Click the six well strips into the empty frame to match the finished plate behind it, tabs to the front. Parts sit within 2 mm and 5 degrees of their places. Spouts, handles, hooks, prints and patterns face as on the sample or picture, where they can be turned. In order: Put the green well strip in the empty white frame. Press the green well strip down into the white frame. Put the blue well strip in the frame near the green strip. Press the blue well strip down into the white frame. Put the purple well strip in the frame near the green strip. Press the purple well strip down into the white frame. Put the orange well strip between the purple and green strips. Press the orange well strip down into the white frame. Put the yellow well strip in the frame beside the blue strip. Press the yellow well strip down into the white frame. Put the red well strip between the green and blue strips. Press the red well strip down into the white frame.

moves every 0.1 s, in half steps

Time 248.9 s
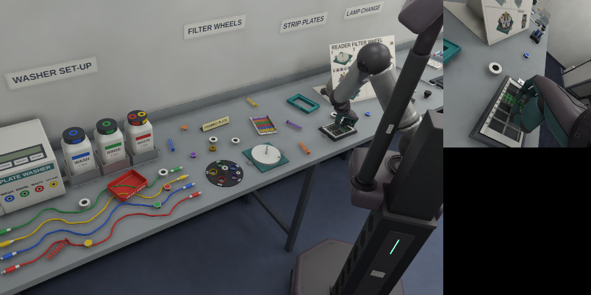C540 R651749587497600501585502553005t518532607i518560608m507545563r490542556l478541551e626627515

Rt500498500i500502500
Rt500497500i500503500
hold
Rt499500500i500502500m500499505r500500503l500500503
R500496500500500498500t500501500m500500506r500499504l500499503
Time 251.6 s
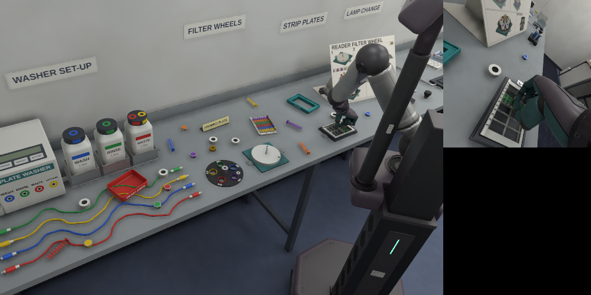C540 R651748588501600501585499553000t518540607i519551608m506543571r490540564l479539558e625628514

R502516498m500500497r500500497l500500497
R502518498r500501498
R500522498t501505497i501495497m500500498
R500524498t501508496i501493496m500500497r500501498l500501498
Rr499500497l501501498
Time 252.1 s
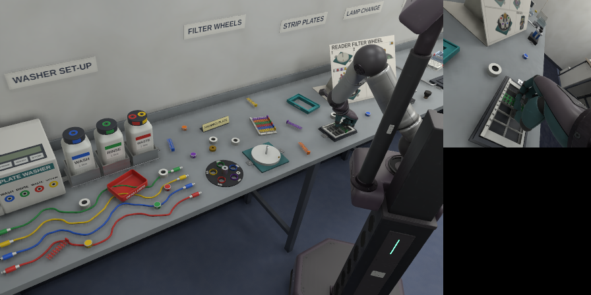C540 R652749588501600502585498552000t518540604i520551605m506544568r490541561l478540555e624629515

R498522498m500500497r499500497l501501498
Rm500500497r500501497l500501498
hold
Rm500501498r500501498l500501498
hold
R498516498t501505499i500494499m500501500
R498508498t500498501i499502501m500499504r500500503l501499503
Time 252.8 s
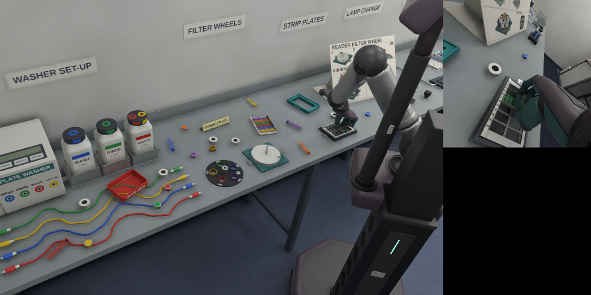C540 R652749588501600502585498552000t518540604i520551605m506545564r490542557l478542551e624629515

R498500498t499491503i498511503m500499509r500499504l501497505
R500492498t500488503i498516503m500499509r500498508l500498504
R502480498t500487504i497516503m500500503
R504470498t500488503i497511501m500500503r500500504l500500502
R502454498t500496500i499502500r500500502
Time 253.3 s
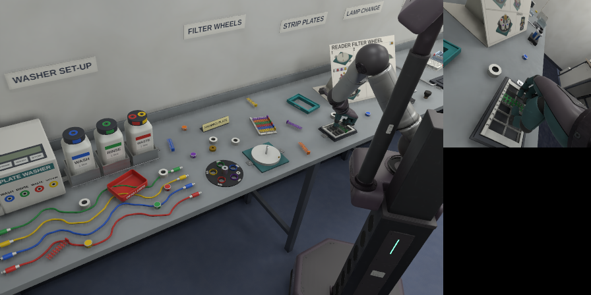C540 R651747588501600501585499552014t517527608i517568608m506543572r490540565l478539556e626627514

R502436498t500500499l500500502
R502422498498500500500t500502499i500497500l500500502
R502414498498500502500
R502424500i500499500
R502440500t500501500
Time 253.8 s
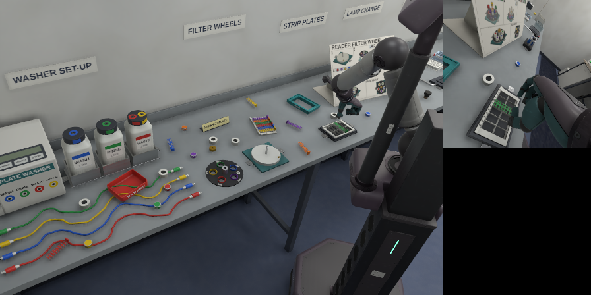C540 R651732588500600500585500552013t517527607i517567608m506543574r490540566l478539559e636618507

R502462498
R502480498
hold
hold
hold
B500500501
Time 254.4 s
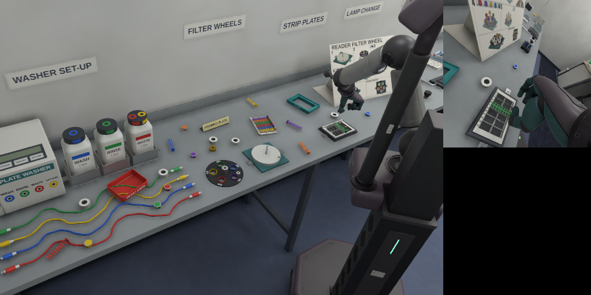C540 R651727588500600500585500553012t517528607i517567608m506543574r490540566l478539559e640616505

B498503509
B495509524
B490515541
B487520554
B484523564
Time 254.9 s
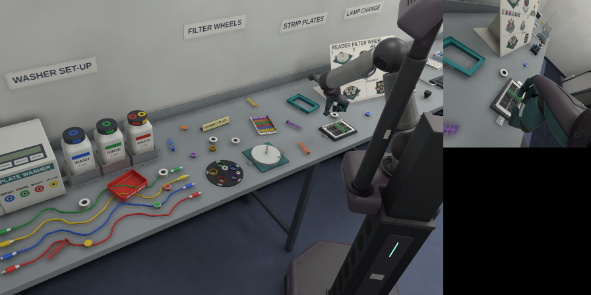C540 R629727581500600500577500563012t517528607i517567608m506543574r490540566l478539559e631616499

B483524569
B483524569
B484523564
B487520555
B490514542
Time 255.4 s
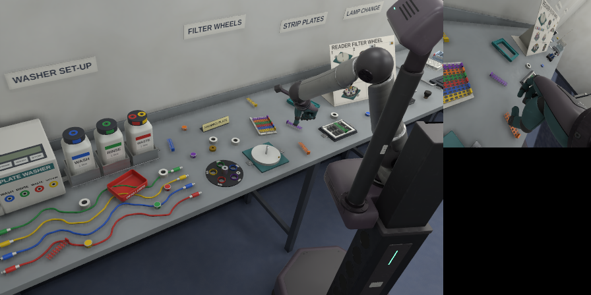C540 R593727561500600500561500579012t517528607i517567608m506543574r490540566l478539559e613616482

B494508526
B498504511
B499505512
B498511525
B497519543
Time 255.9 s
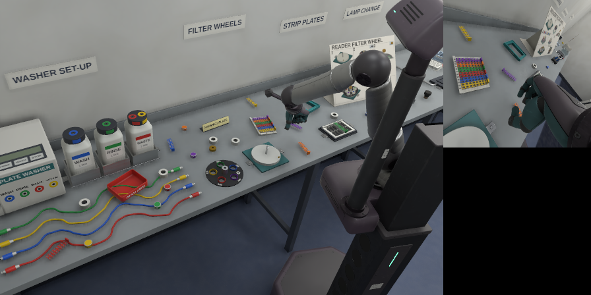C540 R582727554500600500554500584012t517528607i517567608m506543574r490540566l478539559e608616476

B495525556
B494528565
B493529569
B493529569
B494527563
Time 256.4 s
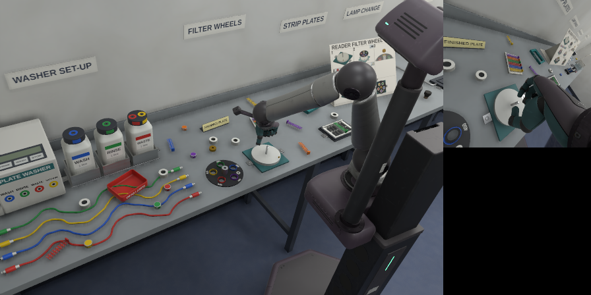C540 R552727531500600500535500594012t517528607i517567608m506543574r490540566l478539559e593616459

B495522552
B497516538
B498509522
hold
hold
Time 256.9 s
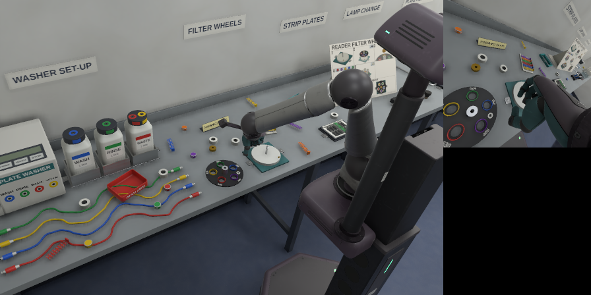C540 R538727515500600500523500597012t517528607i517567608m506543574r490540566l478539559e588616448

hold
hold
hold
R492500504500492500500
R480500509500482500500
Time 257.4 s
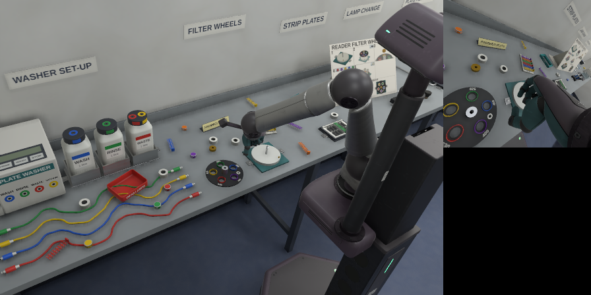C540 R537727515500600500521500598012t517528607i517567608m506543574r490540566l478539559e588616448

R459500518500466500500
R441500523500452500500
R425500530500438502500
R418502532500430502500
R412502535500426502500
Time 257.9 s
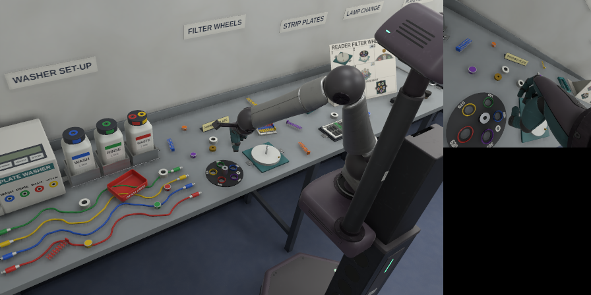C540 R523728521500600500482500598012t517528607i517567608m506543574r490540566l478539559e584617453

R410502537500426502500
R410502537500426502500
R410502537500426502500
R410502537500424502500
R410502537500424502500
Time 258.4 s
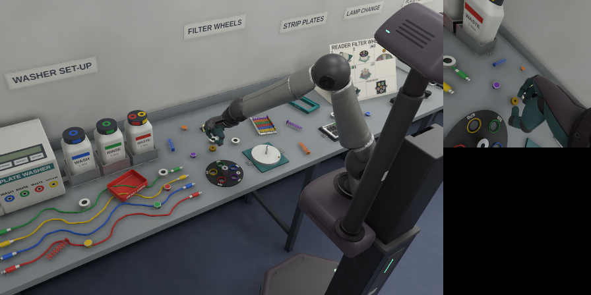C540 R506729527501600500438501579012t517528607i517567608m506543574r490540566l478539559e581618472

R410500537500424502500
R410500537500426502500
R408498537500426502500
R408498537498426504500
R408498539498424504500
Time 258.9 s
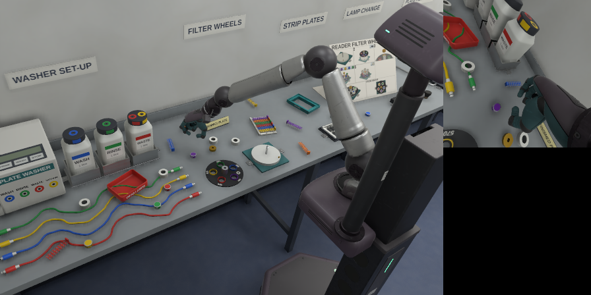C540 R486730535502600501407501536012t517528607i517567608m506543574r490540566l478539559e583628506

R410498539498424504500
R410502539498426502500
R414510539498428502500
R424528534498436502500
R439542529498446502500
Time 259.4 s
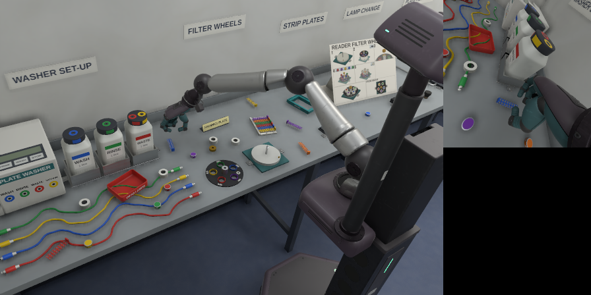C540 R465733543501600500402501479012t517528607i517567608m506543574r490540566l478539559e577658529

R463550518500464502500
R484546509500482502500
R498530502
hold
R502502500
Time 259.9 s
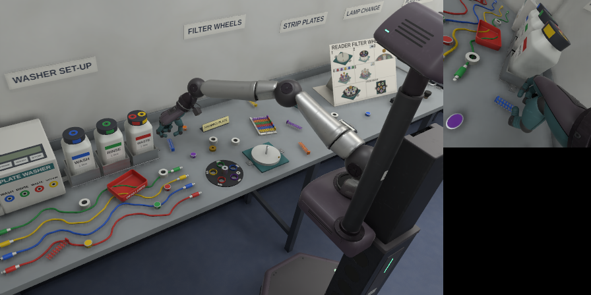C540 R462740545500600500405500468012t517528607i517567608m506543574r490540566l478539559e570672530

hold
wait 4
R504496498
hold
hold
hold
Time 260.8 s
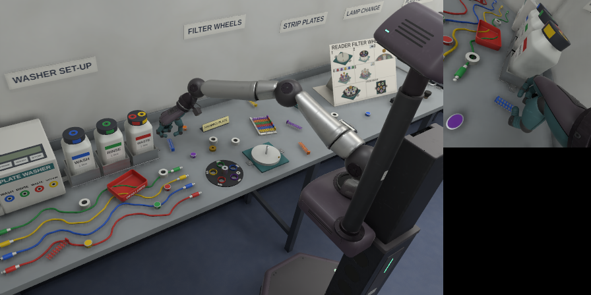C540 R462740545500600500405500468012t517528607i517567608m506543574r490540566l478539559e570672530

R504514498
R504530498
R504546498
R504550500
R504546498
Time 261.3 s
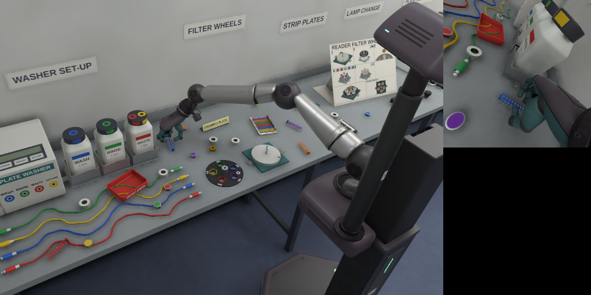C540 R462747545500600500405500468012t517528607i517567608m506543574r490540566l478539559e570675531

R504534498
R504520498
hold
R502500500
hold
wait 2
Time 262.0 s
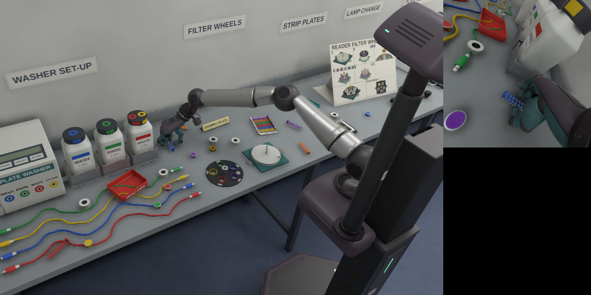C540 R462751545500600500405500468012t517528607i517567608m506543574r490540566l478539559e569677531

Rt500504500i501495500
hold
Rt500504500i500495500
Ri500495500
Rt500502500i500495500
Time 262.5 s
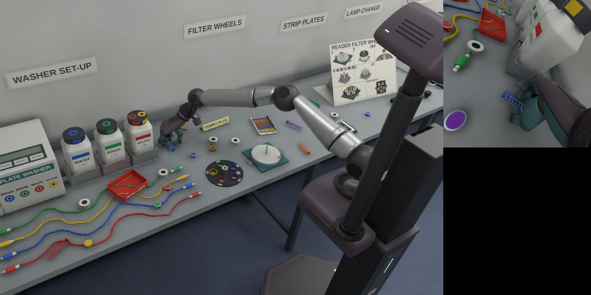C540 R462751545500600500405500468005t517532607i518560608m506543574r490540566l478539559e569677531

Rt500502500i501495500
Rt500500498i500498498m500501499
Rt501503497i501496497m500500498r500501498l501500499
Rt501505496i501495496m500500497r500500497l501500497
Rm500500497r500500497
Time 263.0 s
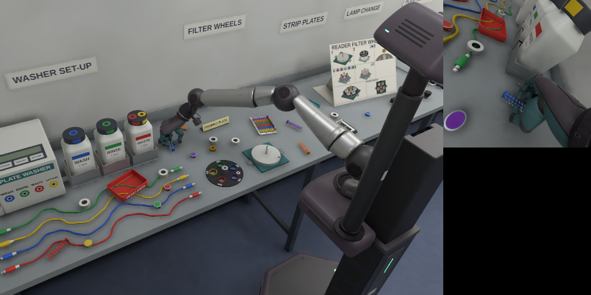C540 R462751545500600500405500468004t518532606i518560608m506543572r490540564l479539558e569677531

R504488500t500506498i501492497m500500497r500500497l501500498
R504470500m500500497r500500497l500500498
R504440500t500506497m500500497r500500497l500500498
R508408500
R528390505m500500497r500500497l500501498
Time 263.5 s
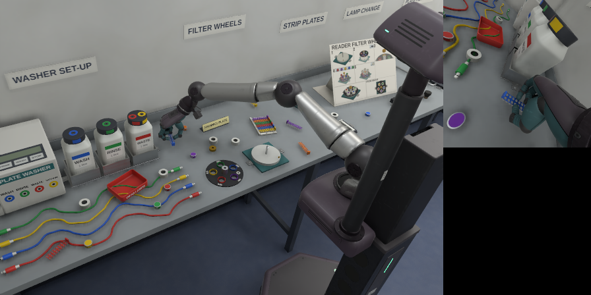C540 R463741545500600500405500468004t518532607i518559609m506543567r491540560l479539554e570673531

R565386513500498500500e565422521
R603404521500496500500m500500497r500501498l500501498
R632430527
R646456530498494500500
R654474530498494500500m500501498r499501499l500501499
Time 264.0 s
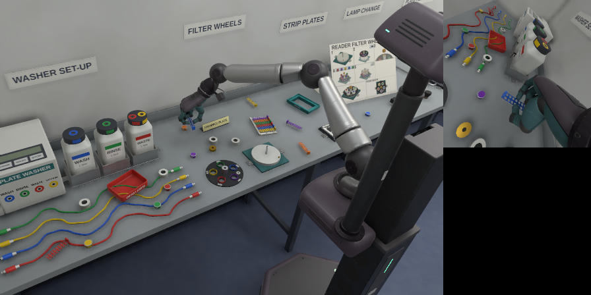C540 R485725550500600500406500466004t518532607i518559609m506544564r491541558l479541552e590655537

R658486532498494500500
R658494532500494500500
R658498532500494498500m500501500r500501499e633476513
R658500532500494498500
R658498532498494498500
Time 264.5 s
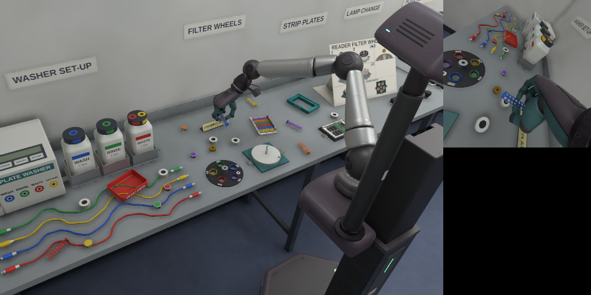C540 R518724557500600500407500462005t518532607i518559609m506545563r490542556l478542551e619647540

R658498532498494500500
R658498532498494500500
R658500532500494500500
R656500530500494498500
R656500530500494498500
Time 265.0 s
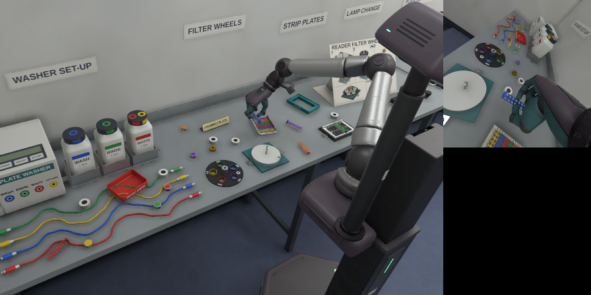C540 R548724563499600500409500459005t518532607i518559609m506545563r490542556l478542551e645645536

R656500530500494498500
R656500532498494500500e598514465
R656498532498494500500e592518463
R656498532500494500500e586518461
R656498532500494498500
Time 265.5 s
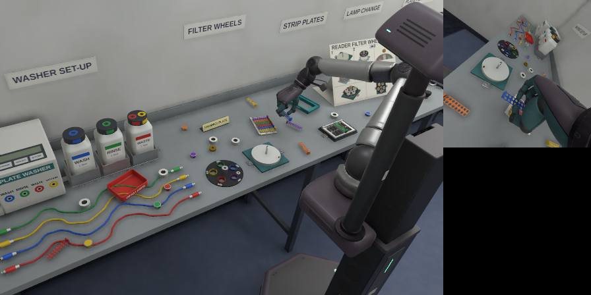C540 R580724570499600500411499455005t518532607i518559609m506545563r490542556l478542551e666647528

R656500530500494498500
R654500530500494498500
R656502530500494498500
R654504530500494498500
R654510530500494500500
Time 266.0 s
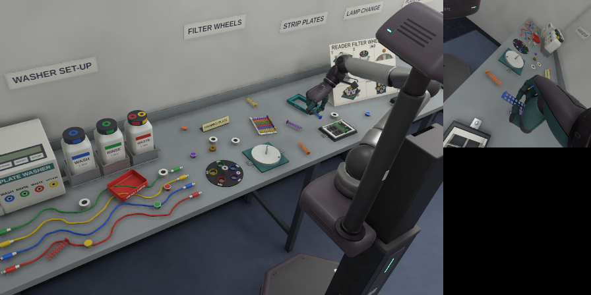C540 R616724577500600500413500451005t518532607i518559609m506545563r490542556l478542551e679650520

R652522530500494500500e541538484
R648538528500494500500e538546492
R623562523e532556502
R583586516
R544592508500498498500
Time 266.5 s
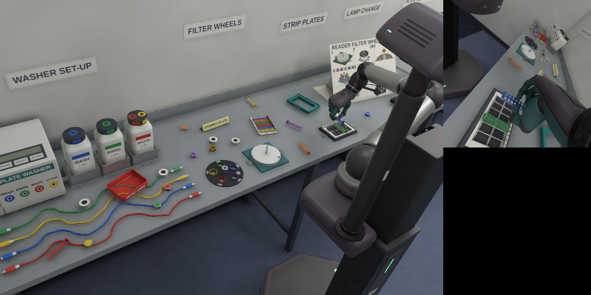C540 R642736583499600500414499448005t518532607i518559609m506545563r490542556l478542551e687660518

R516578501
R504550498
R500526496
hold
hold
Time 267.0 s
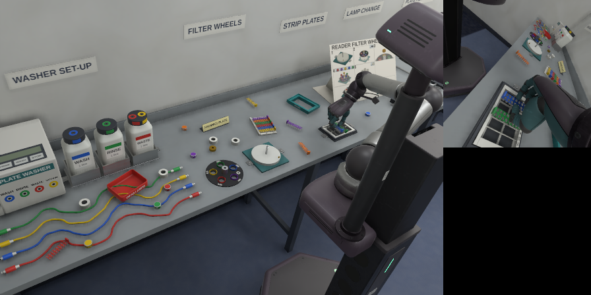C540 R643745583500600500415500448005t518532607i518559609m506545563r490542556l478542551e687666520

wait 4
R498498498
R496498496
hold
hold
hold
R500498498
hold
R500500498498498498500
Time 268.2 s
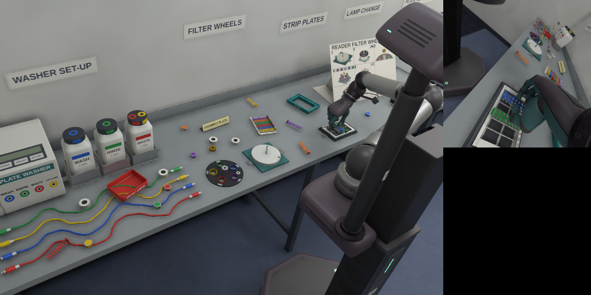C540 R643745583500600500415500448005t518532607i518559609m506545563r490542556l478542551e687665520

R498502496496496494500t499506497i502493496r500501500
R498504496496496494500
R498508496
R498510496
R498512496
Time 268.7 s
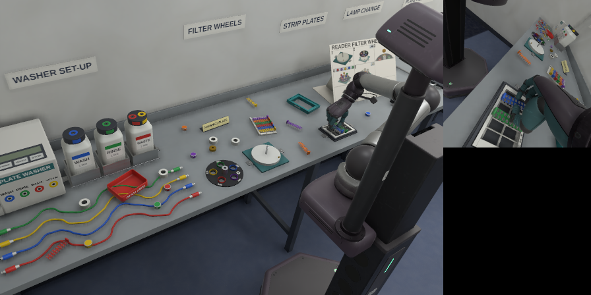C540 R643746582503600498416501446005t517532607i519559609m506545563r490543556l478542551e686666522

R498512498
R500510498
R500508498
hold
hold
R500496498
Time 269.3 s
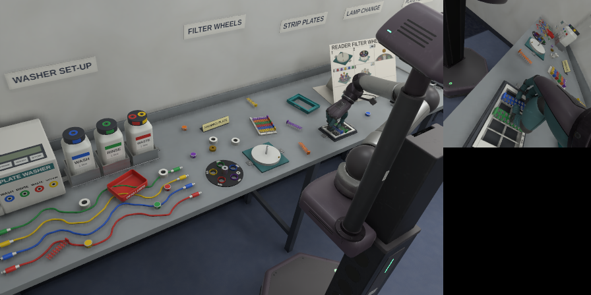C540 R643748582503600498416501446005t517532607i519560608m506545563r490543556l478542551e686667523

R500488498
R500482498
R500476498
hold
hold
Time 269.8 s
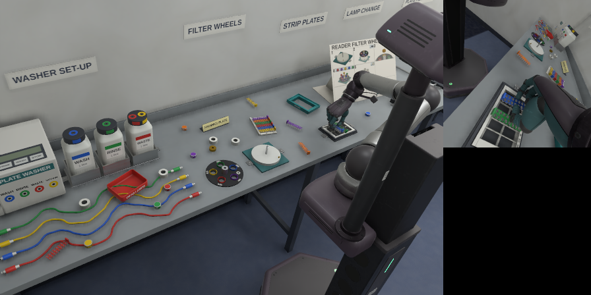C540 R643745583503600498416501446005t517532607i519559608m506545563r490543556l478542551e686665522

hold
hold
R498498496502512496500
R498500496502522494500t501506496i500493496
R498502496502520496500
R498504498502512498500
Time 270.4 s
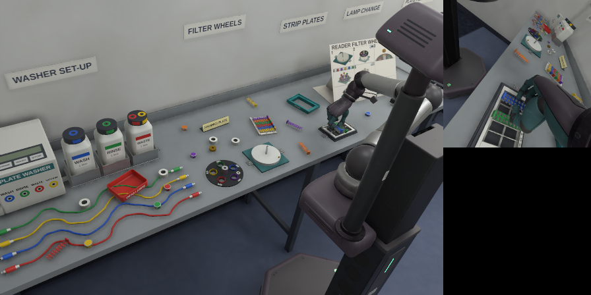C540 R643745582505600498412503452005t517532607i518560608m506545563r490543556l478542551e686663520

R498506498
R500508498
R500510498
R500512498
R500510498
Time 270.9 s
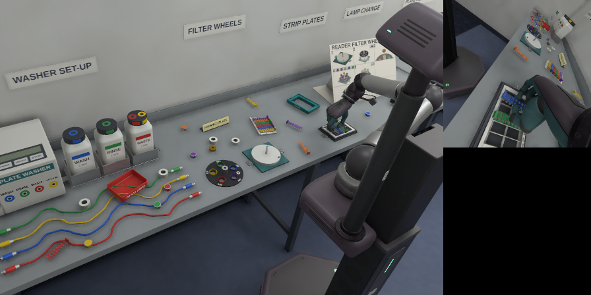C540 R643747582505600498411504455005t518532607i518560608m506545563r490543556l478542551e687664520

R500510498e504512502
hold
hold
hold
R500496498
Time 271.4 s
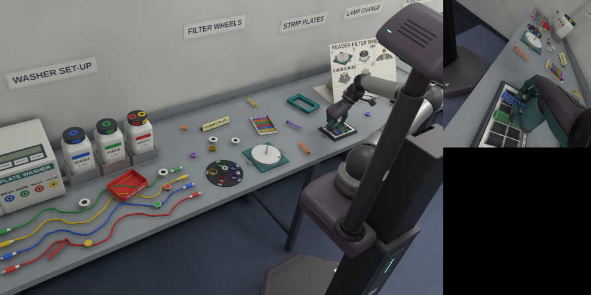C540 R643748582505600498411504455005t518532607i518560608m506545563r490543556l478542551e687665520

R500488498
R500480498
R498476496
R498482496
hold
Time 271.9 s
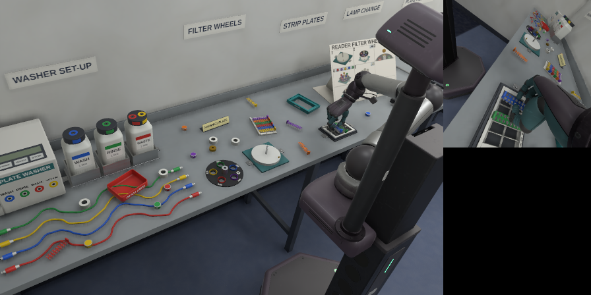C540 R643745582505600498411504455005t518532607i518560608m506545563r490543556l478542551e687663520

R500496498
hold
hold
R500500500498488500500
R500502500498480498500
R500506500498480498500
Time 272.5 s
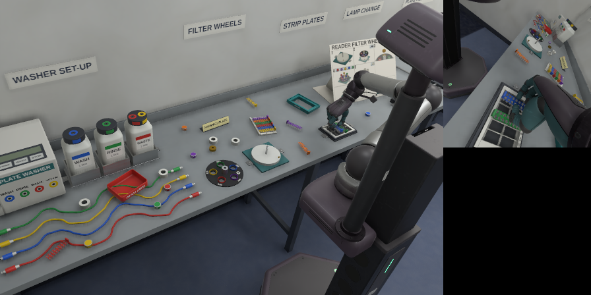C540 R643745583505600498413503451005t518532607i518560608m506545563r490543556l478542551e686664521

R498506498498488498500
R500506498
R500508498
R500510498
R498512496
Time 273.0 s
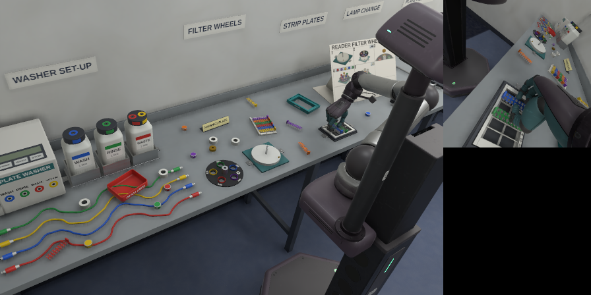C540 R643747583506600497416503446005t518532607i518560608m506545563r490543556l478542551e685665523

R498510496
R498510496
hold
R500502498
hold
hold
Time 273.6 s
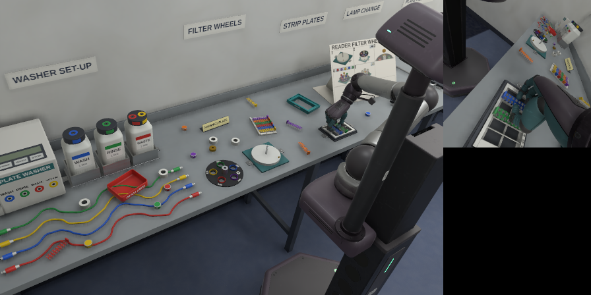C540 R643749583506600497416503446005t518532607i518560608m506545563r490543556l478542551e685666523

Rt500503499i501496499
Rt500499500i500499500
Rt500498500i500502500
Rt500497500
Rt500499500i500504500m500500501
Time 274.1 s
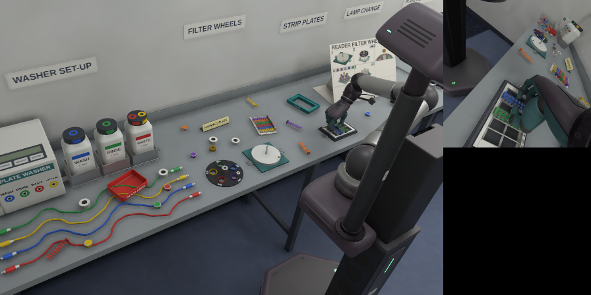C540 R643749583506600497416503446008t518530607i518561608m506545563r490543556l478542551e685666523

Rm500499505r500498504l500500503
R500494498502500504500t500501500m500500506r500499503l500499503
R500488500503502512500m500500506r500498507l501498506
R500486502503504516500m500500505l500499503
Rm500499505r500499505l500500503
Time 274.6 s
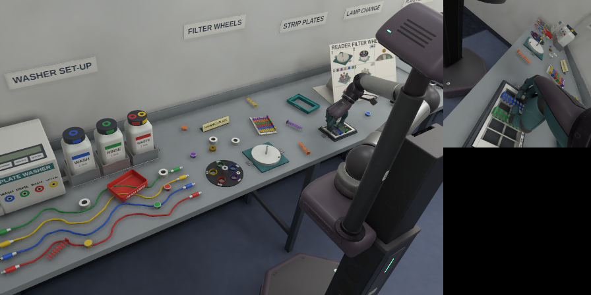C540 R643747583501600498415500447009t518530607i518564608m506545570r490540563l478540557e686667522

R500494500502502506500l500500502
Ri500499500r500500502
hold
Rl500499501
Rt499505500i500495500m500500501l501499501
Ri500495500
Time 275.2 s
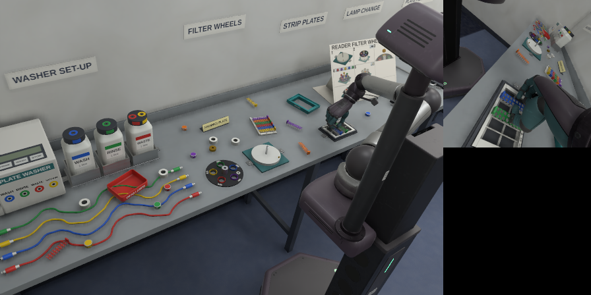C540 R643747583498600499415498448004t517533607i518561608m506544574r490540566l479539559e687667521

Ri501494500
Ri501494500
Rt500501500i500494500
Rt500502499i500495499
Rt500503499
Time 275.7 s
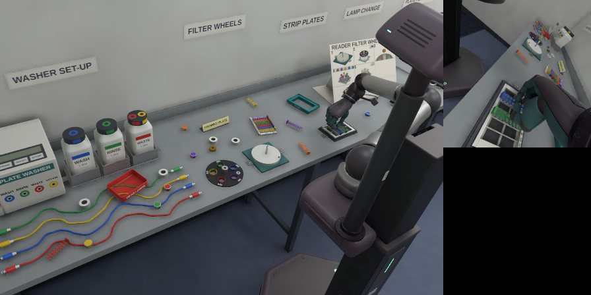C540 R643747583498600499415498448000t517537606i519552608m506544574r490540566l479539559e687667521

Rt500503500
Rt500504500
R500500496t500504500i500499500
Rt501500500
Rt501502498i501497498m500500498r500500499l500500499
R500500498t501502498m500500497r500500497l500500498
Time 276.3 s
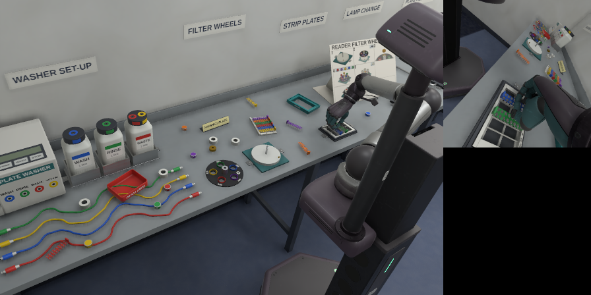C540 R643747583498600499415498448000t518540606i519551608m506544573r490540566l479539559e687667521

R498504498t501505497i501495497m500500497l500500497
R498510498t500502499i500497499m500500497r500500497
R498516498i500498499m500500497r500500497l500501498
R500518498m500500497r500501498
R500518498t501503499i501497499
